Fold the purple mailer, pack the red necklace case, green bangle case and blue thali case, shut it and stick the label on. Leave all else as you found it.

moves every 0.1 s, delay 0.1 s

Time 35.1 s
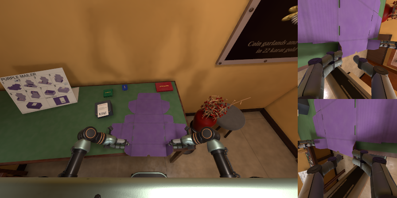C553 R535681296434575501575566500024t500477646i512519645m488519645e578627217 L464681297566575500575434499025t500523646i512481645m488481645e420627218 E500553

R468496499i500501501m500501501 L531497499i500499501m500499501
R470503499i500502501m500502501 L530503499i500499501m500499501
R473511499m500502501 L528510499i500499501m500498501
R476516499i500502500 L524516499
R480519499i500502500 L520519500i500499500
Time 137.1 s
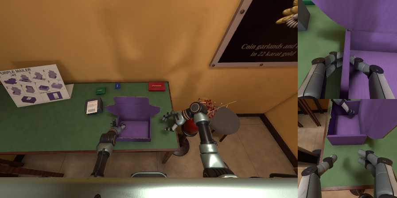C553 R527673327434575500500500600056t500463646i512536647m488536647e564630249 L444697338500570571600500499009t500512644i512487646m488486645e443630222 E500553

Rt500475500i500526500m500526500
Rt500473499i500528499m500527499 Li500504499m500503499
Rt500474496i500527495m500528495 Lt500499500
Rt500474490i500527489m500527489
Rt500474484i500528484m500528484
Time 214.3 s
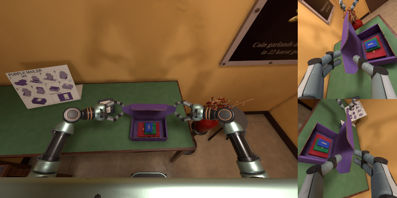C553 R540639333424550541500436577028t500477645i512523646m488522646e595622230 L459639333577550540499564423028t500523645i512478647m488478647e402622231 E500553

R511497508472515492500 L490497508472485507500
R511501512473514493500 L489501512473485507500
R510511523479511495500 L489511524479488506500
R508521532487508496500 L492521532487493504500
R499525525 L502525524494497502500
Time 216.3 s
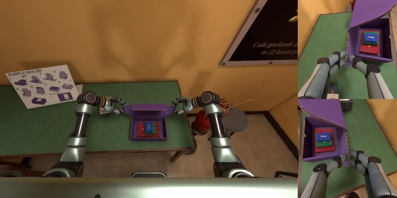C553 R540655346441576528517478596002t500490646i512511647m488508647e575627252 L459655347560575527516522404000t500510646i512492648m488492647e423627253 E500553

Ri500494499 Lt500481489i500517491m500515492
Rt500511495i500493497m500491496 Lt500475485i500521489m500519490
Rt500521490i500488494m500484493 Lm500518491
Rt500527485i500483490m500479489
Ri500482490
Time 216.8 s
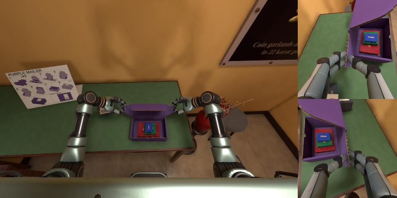C553 R540655346441576528517478596000t500492645i512506646m488506647e575627252 L459655347560576527516522404000t500508644i512494646m488494646e423627253 E500553

Lt500477487
Rt500524486
hold
R500499498499502500500 L500499498499498500500
R500499495495510503500 L500499494495490497500
R499499490491518506500 L500499489491482494500
R498499488489522508500 L501498487489478492500
R497499487489522509500 L502498487489477492500
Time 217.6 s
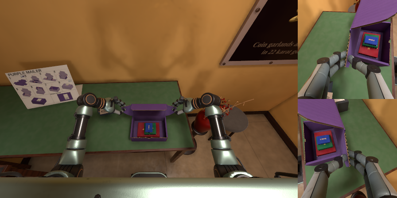C554 R540655344442575531535488593000t500492645i512506646m488507647e575628246 L459655344559575531534511407000t500508644i512495646m488493646e422628247 E500553

R496499488490521509500i500484491m500478488 L504499489490479491500
R496499489490520509500 L506499490490480491500i500517491m500520490
R494499490491519509500 L507499490491481491500
R493499491493518509500 L507499490493482491500
R492499491494516509500 L508499490494484491500
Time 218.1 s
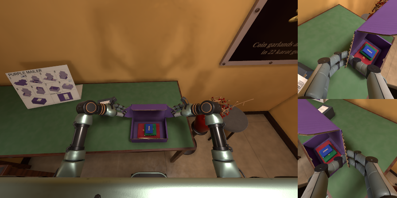C553 R538655339444573539565509575000t500492645i512505646m488507646e574630239 L461655340556573538564490424000t500508645i512496646m488492646e424629240 E500553

R491499491494516509500 L509499491494484491500
R491500493494516509500 L509499493494484491500
R490500494494517510500i500486492 L510500494494483491500
R490500494494517510500 L510500494494483490500
R489500494494517511500 L510500494494483489500t500475485i500516491m500518492
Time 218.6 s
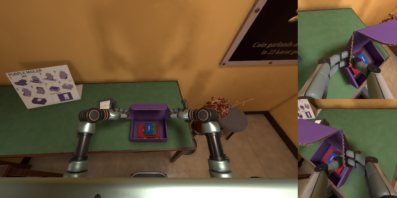C553 R533655336447570548583530548000t500491646i512504645m488506646e566631229 L466655336554570548582470451000t500509645i512497646m488493645e432631230 E500553

R489500496494517512500 L511500496494483488500
R489500496493517512500t500527484i500488494 L511500497493483488500
R489500497493518513500 L511500498493482487500i500514492
R489500498493517513500 L511500498493483487500
R492501498495510510500 L508500498496489491500
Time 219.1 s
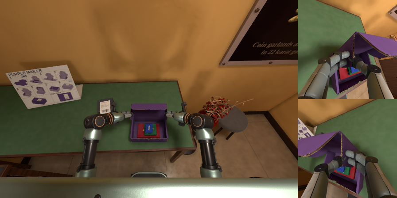C553 R529655335451566557585549516000t500489647i512504645m488509646e554631223 L470655335550566556585450484000t500512646i512497645m488492645e442631223 E500553

R494501497499503506500t500528482i500489495m500476489 L505501498499496494500t500472483i500513493
R495505491506500505500 L503504492506500496500
R495509485512499505500 L503508486513502496500
R496512481516498505500t500528483i500485492 L503511482517502496500
R495513482517498504500 L503513482517501496500
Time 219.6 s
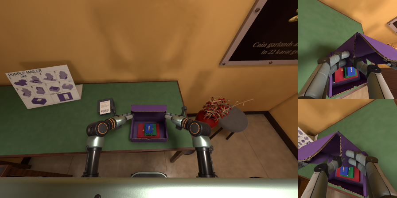C553 R528656331453558567585551516001t500489647i512504645m488510646e552628211 L471657331548557566584449483001t500512646i512497645m488490646e444628211 E500553

R496515484516498504500 L503514484517501496500
R496515486516497505500 L503515487516502496500
R496516487516497504500 L503516488516503496500i500517491m500521491
R496517489515497504500 L503516489515503496500
R496517490514497504500 L502516491515502497500
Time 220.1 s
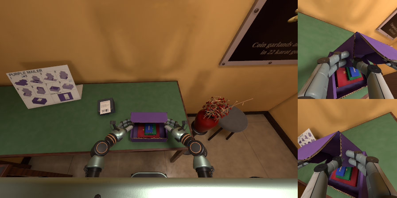C553 R527663324453534581585543531002t500488647i512505644m488510646e553623199 L472663324548534581584456468002t500512646i512496645m488490646e444623200 E500553

R497518491515497504500 L503517492515503497500
R497519493515496503500 L503518493515503497500
R497520494515496503500 L503519494516504497500
R497521495516496503500 L502520495516504498500
R497521496517496502500 L502520496517503498500
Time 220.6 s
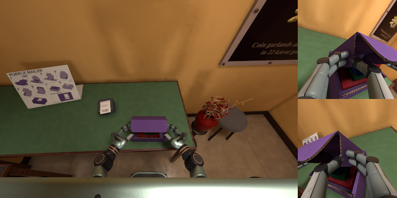C553 R527670320453513587584535541002t500488647i512505644m488511647e554624200 L472670320549512587584465458002t500512646i512496645m488490646e443624201 E500553

R498517498514496502500 L502516498514503498500
R499509501507496502500 L501508501507503499500
hold
R498501501500496501500
L502500500
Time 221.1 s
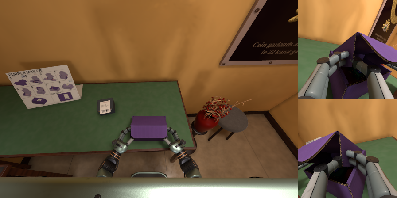C553 R527675317453496588584527546002t500489646i512505644m488511647e555626205 L472676317548496588584473453002t500511646i512496645m488490646e442626206 E500553

hold
Rt500516492i500491496m500485494 Lt500484492i500510496m500513495
Rt500502500i500499500m500498500 Lt500498500i500501500m500501500
Rt500499500i500501500m500501500 Lt500501500i500499500m500499500
Rt500498499i500503500m500503500 Lt500502500i500497500m500497500
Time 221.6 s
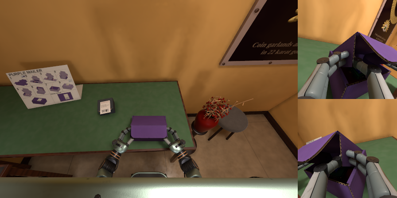C553 R527675317452496588584527547004t500487647i512505645m488511647e555626206 L472676318548496587584473452004t500513647i512495645m488489647e442626206 E500553

Rt500497499i500504500m500504500 Lt500503499i500496500m500496500
Rt500493499i500508501m500507500 Lt500506499i500491501m500493500
Ri500510501m500507499 Lt500506499i500489501m500492500
Rt500496500i500508502m500505499 Lt500504499m500493500
Rt500500499m500502499 Lt500501500m500497500
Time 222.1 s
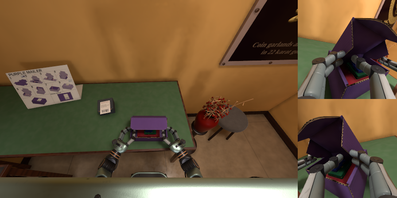C553 R527676317450496587583528549021t500480646i512516646m488520647e556627206 L472676317551496586582472450021t500520646i512484646m488480647e442627207 E500553

Ri500503501m500499500 Lm500502500
R501499495t500493499i500510500m500505500 L498499495t500507500i500492501m500496500
R504499485t500493500i500508500 L496499485
R509498476t500493500i500507500m500506500 L491497476i500493501m500494500
R515495474t500492500i500507500m500508500 L485495473t500508500i500491500m500492500
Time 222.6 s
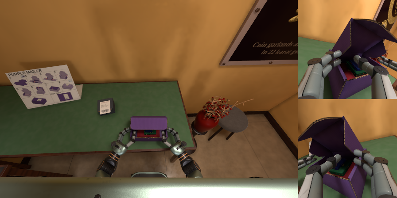C553 R529676312450496586583528549033t500474645i512525647m488525647e558625202 L470675312551496586582472450033t500526646i512476647m488475647e440625202 E500553

R525492476m500506500 L475492476t500506500
R536489481 L464489482
R535489488i500502500 L465490489i500498500
R520494495 L480494495
R505498500
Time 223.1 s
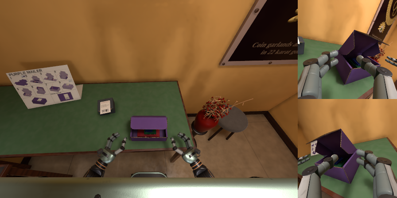C553 R543671303450496586582527550045t500468645i512530647m488531647e570620194 L456671304551496586582472450046t500532646i512469647m488469647e427620195 E500553

hold
hold
R500500500
hold
R500501501 L500501501
hold
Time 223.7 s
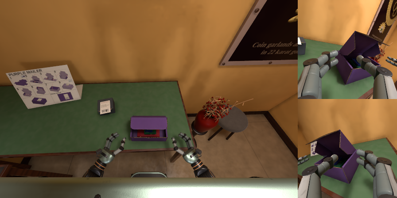C553 R543671304450496586583528549045t500468645i512531647m488531647e570620195 L456671304551496586582472450046t500532646i512469647m488469647e427620195 E500553

hold
hold
Rt500497500i500504500m500504500
Rt500488500i500512500m500512500
Rt500480500i500520500m500520500
Rt500475500i500525500m500525500
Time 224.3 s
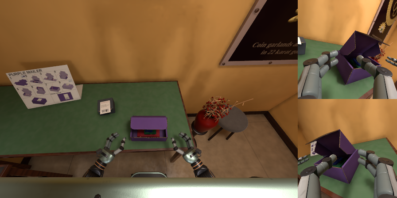C553 R543671304450496586583528549066t500458646i512541647m488541647e570621195 L456671304551496586582472450046t500532646i512469647m488469647e427620195 E500553

Rt500474500i500525500m500525500
Rt500475499i500524499m500527498
Rt500476495i500527493m500527493
Rt500474488i500529487m500528487
Rt500475483i500530483m500529483
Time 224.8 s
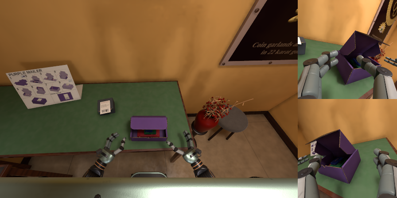C553 R543671304450496586583528549126t500422643i512576644m488578644e570621195 L456671304551496586582472450046t500532646i512469647m488469647e427620195 E500553

Rt500480485
Rt500487489i500512492
R500501502499499498500t500494495 L502496500500501502500
R499504508495493490500m500501499 L508484499498505512500
R499507514492488482500 L513473498495509522500
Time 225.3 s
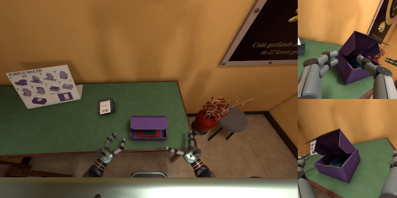C553 R543672304448499586582526550126t500398626i512602629m488602629e571621195 L457670304552498585582475449046t500532646i512469647m488469647e427620195 E500553

R500507515493486482500 L513471498496510523500
R500507514495487485500 L511475500497510520500
R499507513495487486500 L511477502497510518500
R499507513495486487500 L511477504498510517500
R499507513496484489500 L510480504498511516500
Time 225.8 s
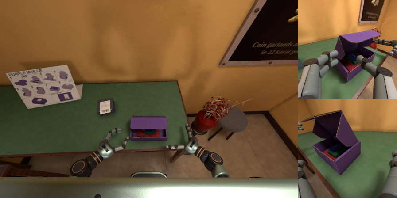C553 R542677311432525569573509568126t500398626i512603629m488602629e580622202 L463657304562525574576502435046t500532646i512469647m488469647e419613187 E500553

R499507514497483490500 L511479505498512517500
R499508516497480490500 L513477509497515519500
R498510518498476490500 L515476515497518521500
R498512520499473492500 L515478521497521521500
R497513520499472495500 L515481527497522519500
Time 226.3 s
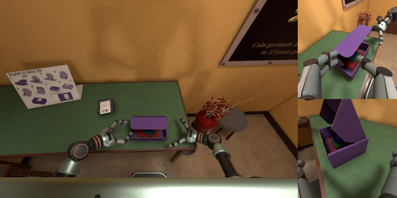C553 R541683320416542535539501592126t500398626i512603629m488602629e583627227 L472644310567553551547523415046t500532646i512469647m488469647e420622202 E500553

R495512519500473498500t500501500i500499500m500499500 L515482531497524517500
R490513517500476500500 L515485533497526514500
R486513512500481501500i500499500m500499500 L514491529498525510500
R481510506500489501500t500501501i500499500m500501500 L510504518498518506500
R479509500500496500500i500499501m500499501 L505513507499510503500
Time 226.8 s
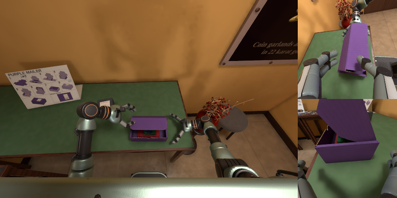C554 R534690326409542502502500600126t500399626i512599631m488600630e575625256 L479640323568570521503526403046t500532646i512469647m488469647e437631237 E500553

R477509497t500503503i500498502m500497503
R481507497t500500501i500500501m500501499 L499501497
R489504499t500503502i500497502m500499500
Rt500505504i500495503m500498502
Rt500501500i500501499m500499500
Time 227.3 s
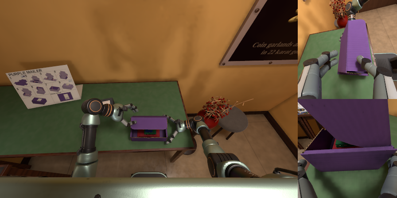C553 R527694327409542501501500600126t500401628i512598632m488599631e571626260 L480643325568571518499526403046t500532646i512469647m488469647e439631240 E500553

R500499499500499500500
Rm500501499 L500499498
hold
hold
hold
